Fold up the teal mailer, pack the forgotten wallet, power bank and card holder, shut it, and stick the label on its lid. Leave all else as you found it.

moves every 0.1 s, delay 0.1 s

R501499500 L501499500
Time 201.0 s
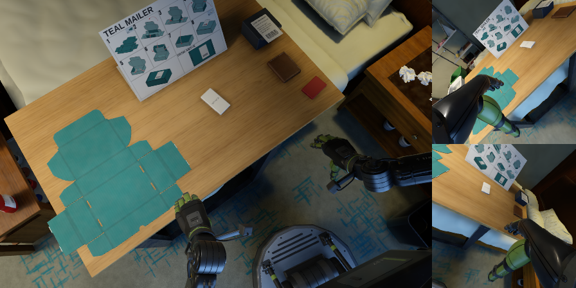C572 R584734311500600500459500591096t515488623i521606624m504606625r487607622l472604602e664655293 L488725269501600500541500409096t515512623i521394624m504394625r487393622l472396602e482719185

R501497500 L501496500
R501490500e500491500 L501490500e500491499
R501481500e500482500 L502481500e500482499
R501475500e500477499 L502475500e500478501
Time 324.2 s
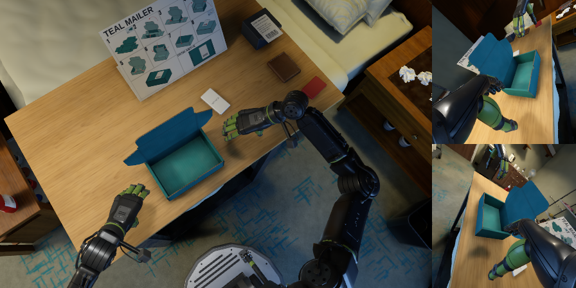C572 R521741334488599502402489482096t515490624i521603625m503604625r487605622l472603603e601719290 L443738276504598517473518405080t515501625i521406625m504406625r487406622l473407608e398716181

R481511507503481498500
R482512507502482498500
R482514506502483497500
R481519506502485497500
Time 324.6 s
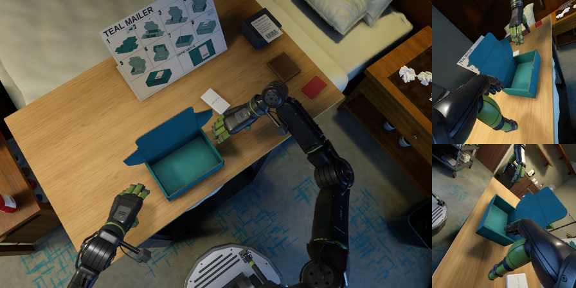C572 R513746338491600502411493455096t515490624i521603625m503604625r487605622l472603603e585722296 L443738276504598517473518405080t515501625i521406625m504406625r487406622l473407608e398716181

R481523505502489498500
R488516502501494499500
hold
hold
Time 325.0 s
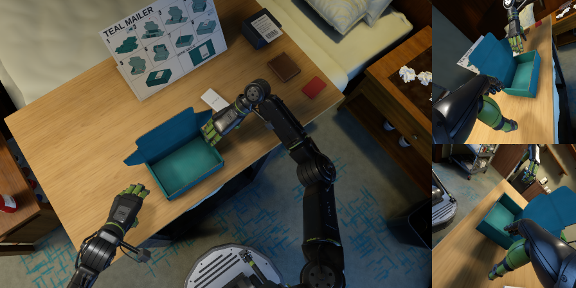C572 R507754340493600502418496443096t515490624i521603625m503604625r487605622l472603603e573723299 L443738276504598517473518405080t515501625i521406625m504406625r487406622l473407608e398716181

hold
R499503499
R497507499
R497510498
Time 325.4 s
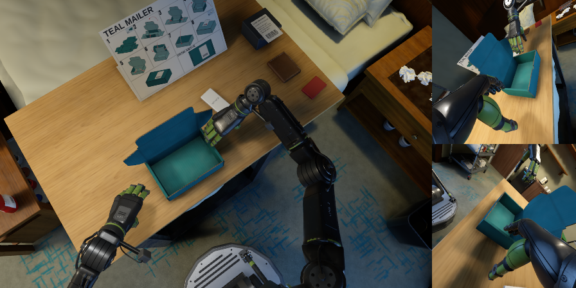C572 R507755340493600503418496443096t515490624i521603625m503604625r487605622l472603603e573723299 L443738276504598517473518405080t515501625i521406625m504406625r487406622l473407608e398715181

R499512498
R501513499
R501512499
R501509499m501500500
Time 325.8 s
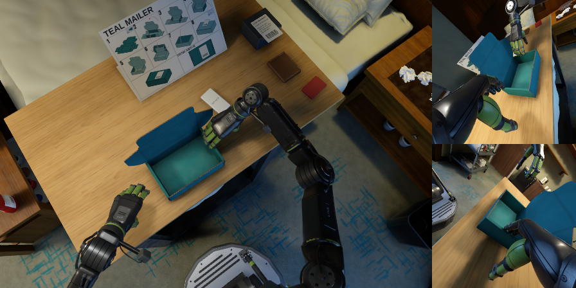C572 R506760340493600503418495443096t515490624i521604625m503605625r487605622l472603603e573725298 L443738276504598517473518405080t515501625i521406625m504406625r487406622l473407608e398715181

hold
hold
hold
R500490499
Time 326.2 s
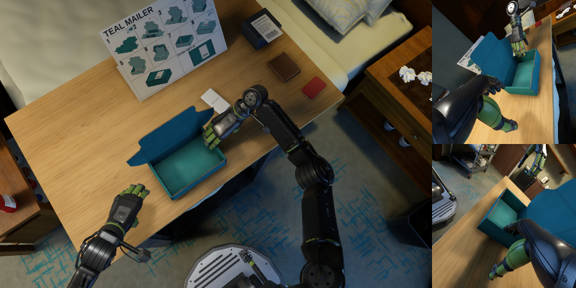C572 R506762340493600503418496443096t515490624i521604625m504605625r487605622l472603603e573726298 L443738276504598517473518405080t515501625i521406625m504406625r487406622l473407608e398716181

R501483500
R502480501
R504483502e502490503
R506493503
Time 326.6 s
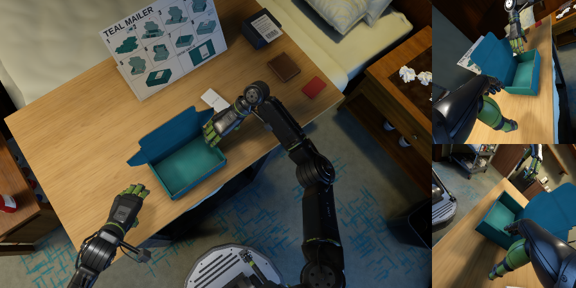C572 R507756341493600503418496443096t515490624i521603625m504605625r487605622l472603603e573724299 L443738276504598517473518405080t515501625i521406625m504406625r487406622l473407608e398716181

R507505503
R505511502
R502510500
R500510499
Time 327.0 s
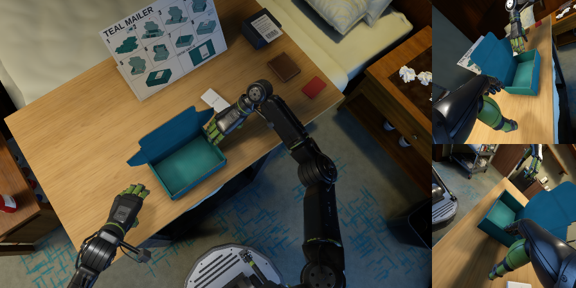C572 R509758342493600503418495443096t515490624i521603625m505605625r487605622l472603603e574723299 L443738276504598517473518405080t515501625i521406625m504406625r487406622l473407608e398716181

R500512499m499499501
R500512499
hold
hold
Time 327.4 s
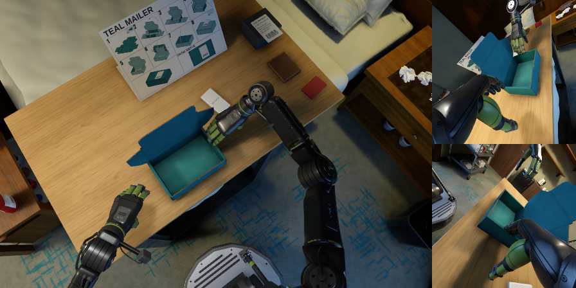C572 R509759342490599502418493443096t515490624i521604625m504606624r487605622l472603603e574724299 L443738276504598517473518406080t515501625i521406625m504406625r487406622l473407608e398716181

hold
Rm499497502
hold
R500506498
